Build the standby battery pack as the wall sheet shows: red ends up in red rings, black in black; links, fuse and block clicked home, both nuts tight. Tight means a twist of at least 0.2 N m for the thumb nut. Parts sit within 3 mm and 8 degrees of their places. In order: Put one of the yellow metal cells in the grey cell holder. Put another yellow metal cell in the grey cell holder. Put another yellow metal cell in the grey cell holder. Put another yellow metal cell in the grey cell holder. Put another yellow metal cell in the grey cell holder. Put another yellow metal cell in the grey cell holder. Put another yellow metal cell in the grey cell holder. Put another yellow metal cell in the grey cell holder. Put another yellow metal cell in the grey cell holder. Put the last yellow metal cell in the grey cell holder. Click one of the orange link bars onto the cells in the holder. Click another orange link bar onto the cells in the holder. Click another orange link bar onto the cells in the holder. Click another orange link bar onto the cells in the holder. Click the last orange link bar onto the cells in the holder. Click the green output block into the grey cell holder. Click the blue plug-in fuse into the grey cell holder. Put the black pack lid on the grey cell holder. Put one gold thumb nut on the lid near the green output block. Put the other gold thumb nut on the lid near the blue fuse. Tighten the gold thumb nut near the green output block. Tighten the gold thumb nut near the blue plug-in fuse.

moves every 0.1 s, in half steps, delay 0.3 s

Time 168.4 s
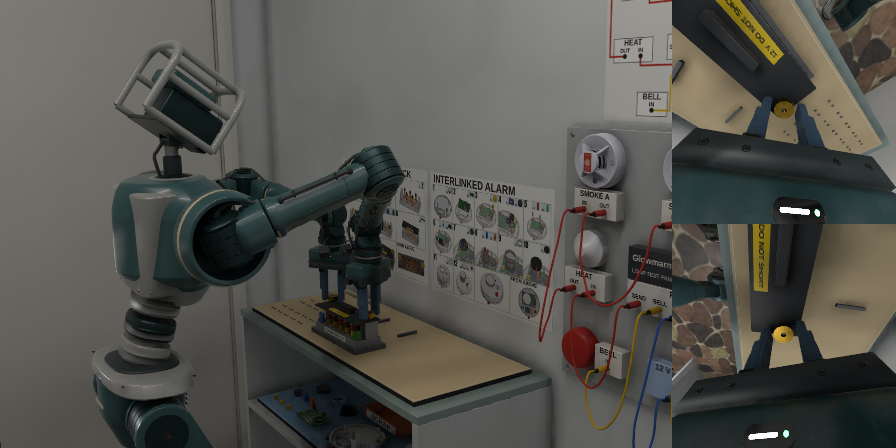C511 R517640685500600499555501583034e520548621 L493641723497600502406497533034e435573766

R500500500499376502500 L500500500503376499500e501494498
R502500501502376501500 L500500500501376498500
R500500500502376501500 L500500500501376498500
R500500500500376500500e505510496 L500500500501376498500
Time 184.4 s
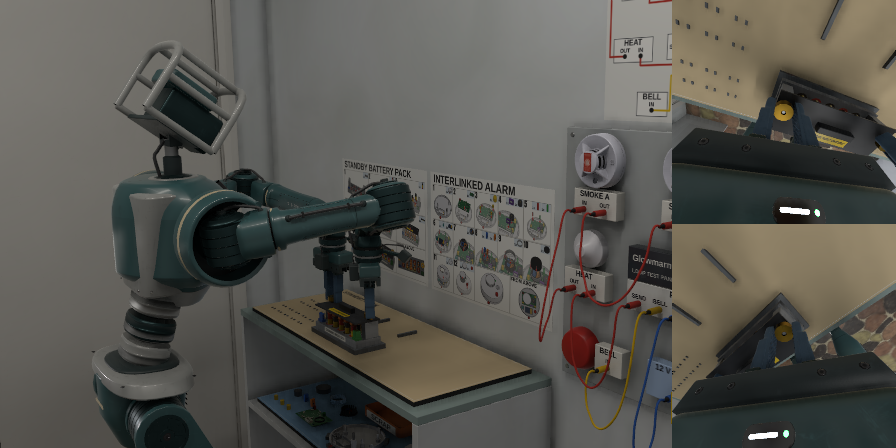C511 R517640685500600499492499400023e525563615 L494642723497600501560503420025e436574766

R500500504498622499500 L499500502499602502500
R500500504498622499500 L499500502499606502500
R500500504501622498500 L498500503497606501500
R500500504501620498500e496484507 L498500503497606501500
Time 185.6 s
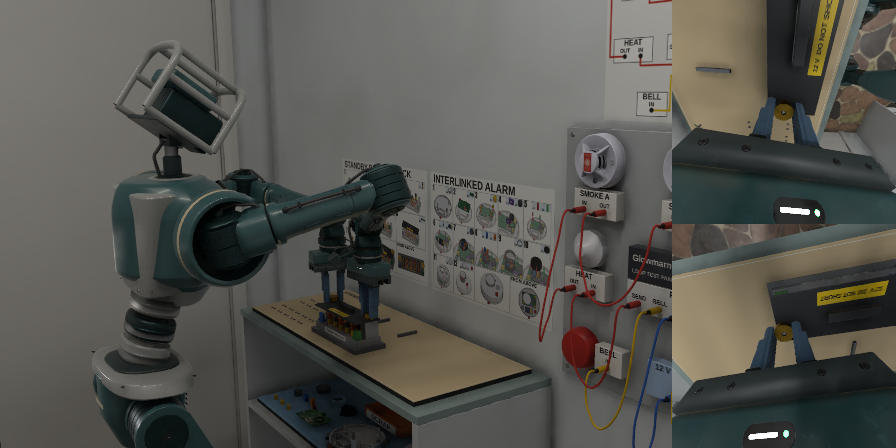C511 R517640685499600499455501589023e523555617 L493642722498600501403498474025e435574766

R501500503500580500500 L502502501499578502500
R501500503500574500500 L500502500499574502500
R501500503500574500500 L500502500499574502500
R502500501501576498500e492482509 L498500499499574502500e501494498
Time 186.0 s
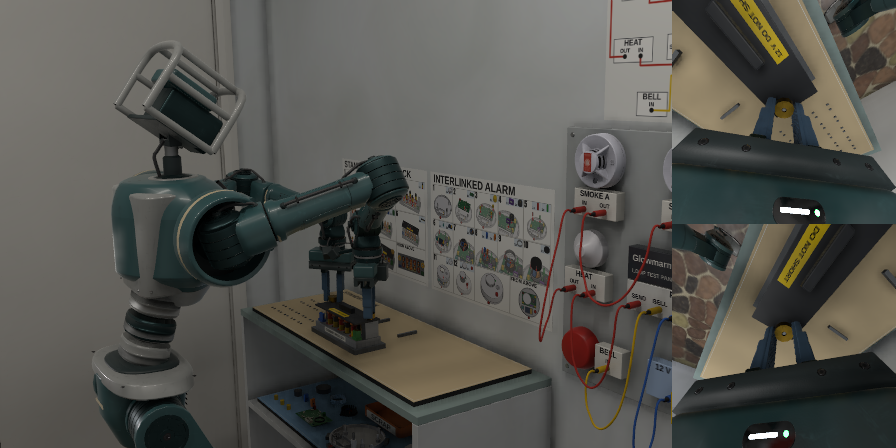C511 R517640685500600499529501596023e522552619 L493642723497600502409497542023e435574766

R502500501501562498500 L498500499499560502500
R502500501500534500500 L497500501500534500500
hold
hold
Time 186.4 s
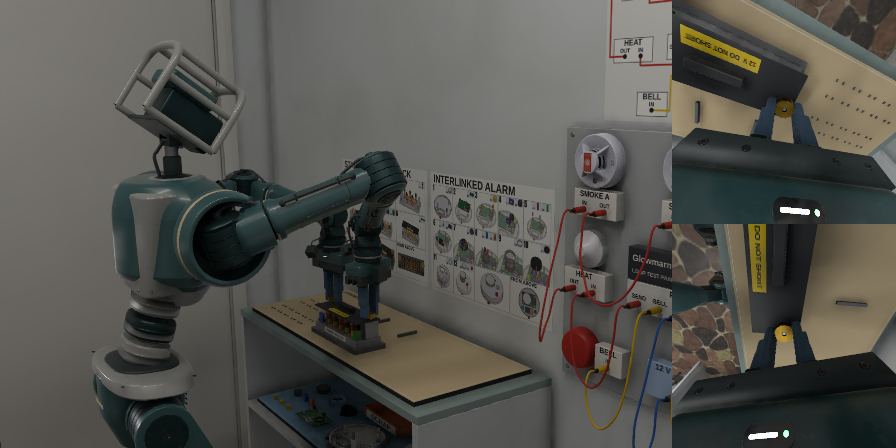C511 R517640685500600499568501573023e521549620 L494642723497600501436497577023e436574766

R502500501500504500510 L499500502502504501510
hold
hold
hold
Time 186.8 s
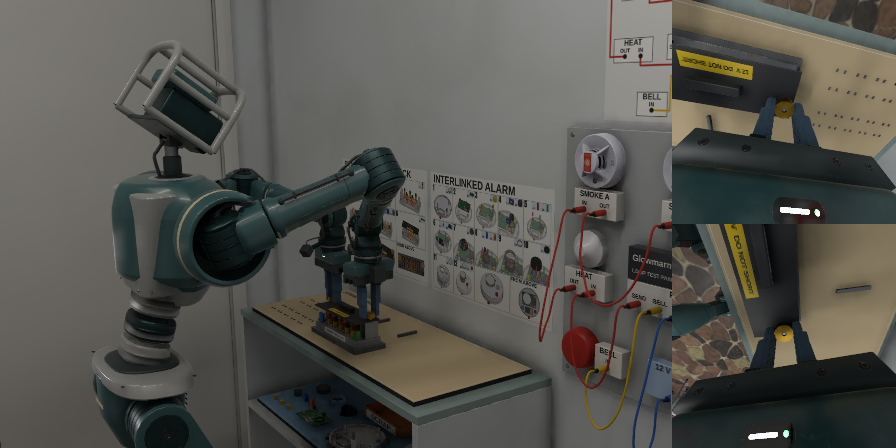C511 R517640685500600499581501558024e520549621 L494642723498600501453498588024e435573766

hold
R500492500 L500490500
R501478498 L499478502
R503456495 L498456503
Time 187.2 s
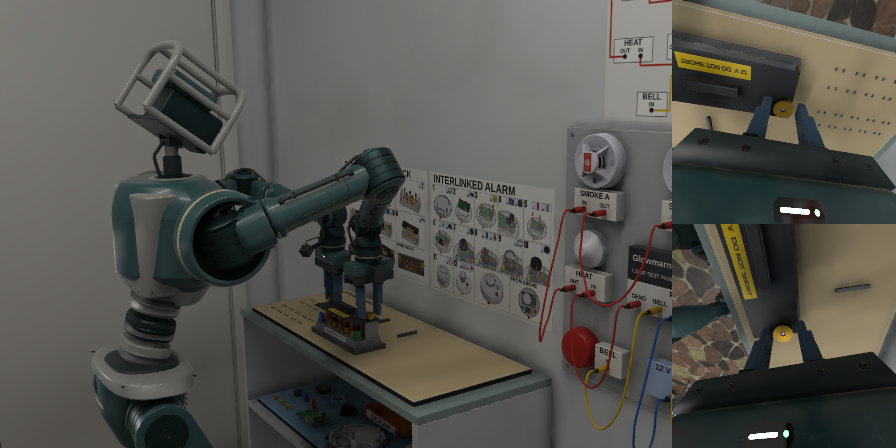C511 R517640685500600499582501557034e520549621 L493642723497600502454497589034e436573766

R505436489 L496434509
R511416479 L490412520
R518406469 L483402530498498499500
R524412459 L478410541
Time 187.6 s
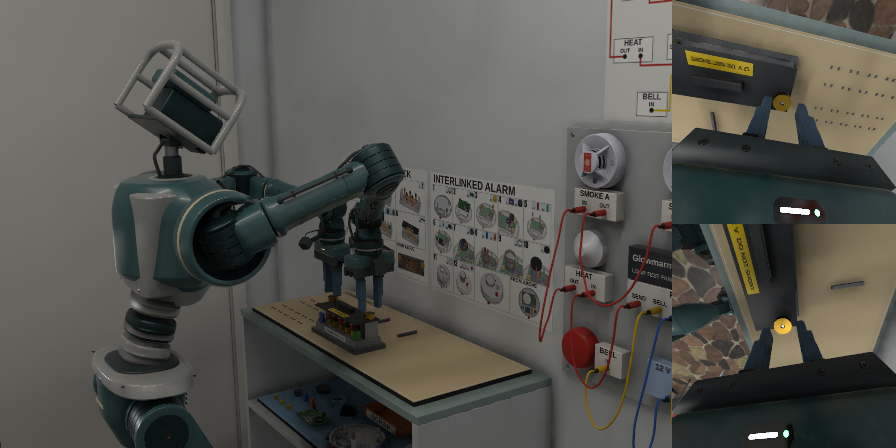C511 R517635685500600499582501557034e520546619 L493638723497600502454497589034e435571766

R527430451 L474426548
R528456449 L473454549500500500500
R525478454 L474476545e458490518
R518498469498500499500 L481496533e471496512
